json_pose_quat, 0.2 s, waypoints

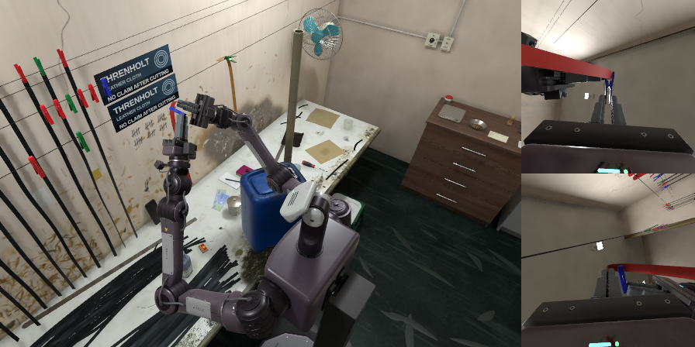R 609 -43 1110, 10 77 63, -18 64 -75, 2. L 555 6 1100, 44 -61 66, -3 73 69, 10. Base. Camera -182 538 1706, 45 -57 -69, -78 -63 1
{"right": {"position": [0.609, -0.043, 1.110], "rotation": [0.901, -0.422, 0.082, 0.060], "gripper": 0.002}, "left": {"position": [0.555, 0.006, 1.100], "rotation": [0.906, 0.358, 0.203, 0.096], "gripper": 0.010}, "base": [0.000, 0.000, 0.000]}

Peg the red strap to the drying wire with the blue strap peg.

{"right": {"position": [0.618, -0.042, 1.110], "gripper": 0.000}, "left": {"position": [0.564, 0.007, 1.110], "rotation": [0.861, 0.454, 0.197, 0.115], "gripper": 0.007}, "base": [0.000, -0.001, 0.001]}
